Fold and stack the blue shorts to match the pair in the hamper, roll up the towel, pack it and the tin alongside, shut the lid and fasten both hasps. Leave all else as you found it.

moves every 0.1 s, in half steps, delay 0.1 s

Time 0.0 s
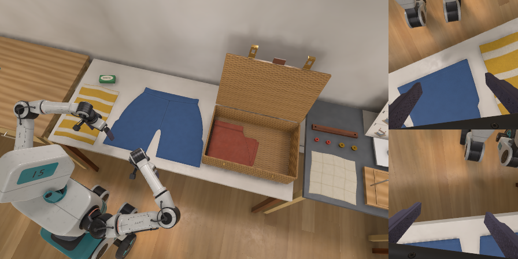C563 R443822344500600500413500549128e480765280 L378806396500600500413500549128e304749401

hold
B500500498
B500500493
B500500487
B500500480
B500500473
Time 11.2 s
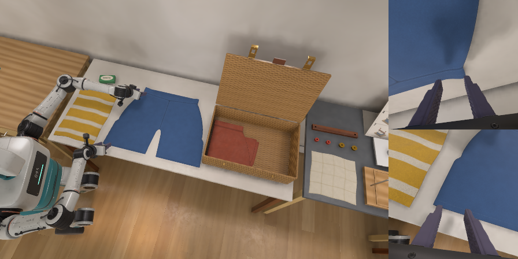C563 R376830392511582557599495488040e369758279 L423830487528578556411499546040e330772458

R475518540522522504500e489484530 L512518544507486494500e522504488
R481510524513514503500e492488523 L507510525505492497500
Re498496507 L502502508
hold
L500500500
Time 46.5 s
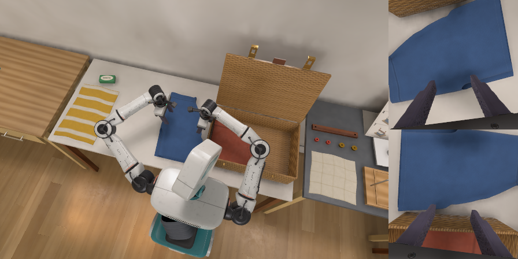C563 R516802408489599512528491596070e582746351 L471802421516599505472509404070e401754379

R502500499500502500500 B500500516
L502500501500502500500 B500500509
hold
hold
R502542506498500501500 L502542506498500501500
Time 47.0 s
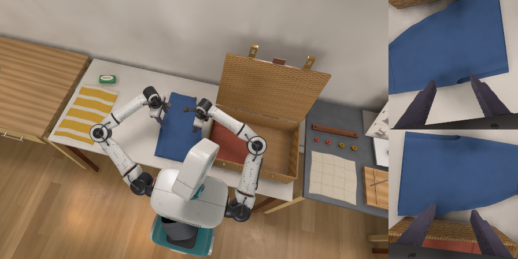C563 R512802408489599512525491596070e579746355 L466802420516599505475509404070e396754373

R502584514496500501500 L502584514496500501500
R501598518494500502500 L501598518494500502500
R502588514496500501500 L502588514496500501500
R501580512496500501500 L501580512498500501500e503522512
R501576512496500501500 L501576512496500501500e507518512
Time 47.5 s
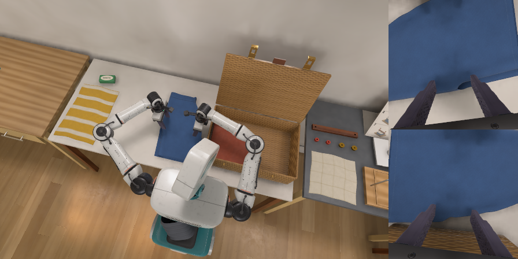C563 R512821411488599509525495597070e580756359 L466821423515599502475505403070e397761377

R501568510496500501500 L501566512496500501500e507518512
R502558508497500503500 L502558508496500501500
R502546506497500503500 L501546504496500501500
R501538504496500501500 L501538504496500501500
R501528502 L499528502
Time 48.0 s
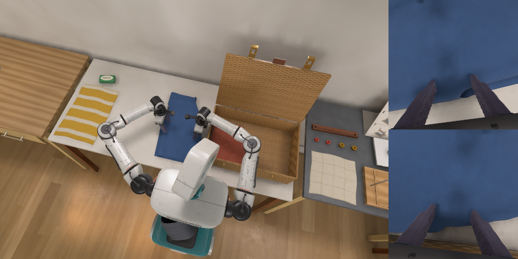C563 R513839414487599504525500597070e579766363 L467839426513599497475501403070e399766380

R500522500 L498524501
R500520500 L500518500
R500518500 L500518500
R500514500 L500516500
R500512500 L500512500
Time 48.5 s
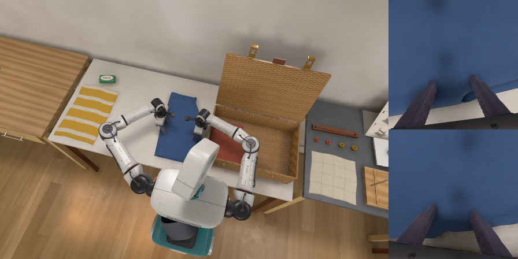C563 R512845414487599503525500597070e579769364 L466845426513599496475500403070e399768381

R500510500 L500508500
R500506500 L500506500
R500504500
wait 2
R500504500500500500494 L500504500500500500495
R500506500500500500490 L500504500500500500490
R500506500500500500490 L500504500500500500490
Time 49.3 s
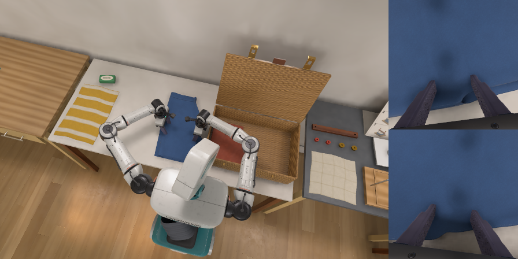C563 R512847414487599504525500597070e579770364 L466847426513599497475500403070e399769381

L500506500
hold
R500506500500500500492 L500506500498500501493
hold
hold
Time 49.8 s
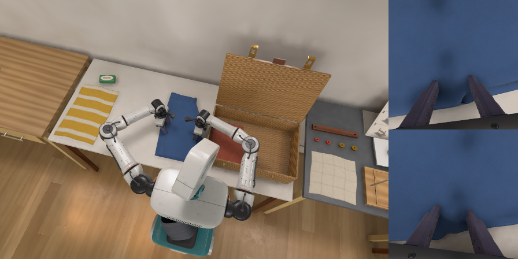C563 R512847414486599504525500597053e579770364 L466847426513599497475501403060e400769382

L500506500500500500504
hold
hold
R500506500498500501494 L499504498498500499493
hold
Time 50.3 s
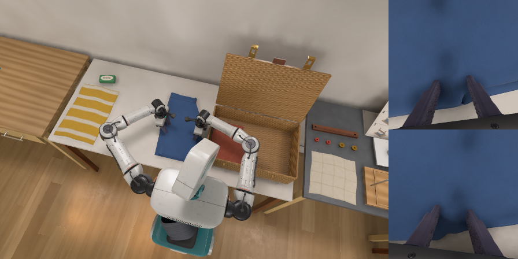C563 R512847414486599504525500597053e579770364 L467847426513599497475500403054e400769382

R500506500500500500494 L500506500500500500492
hold
hold
hold
R502506499500500500492 L499506498498500501493
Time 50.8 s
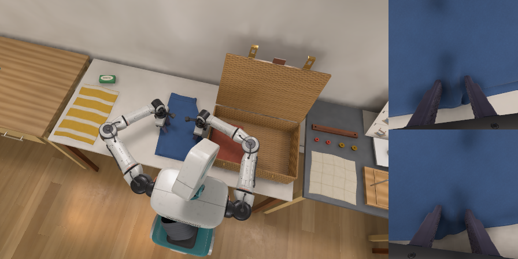C563 R512847414486599504525500597047e579770364 L467847426513599497475501403046e400769381

hold
hold
hold
hold
hold
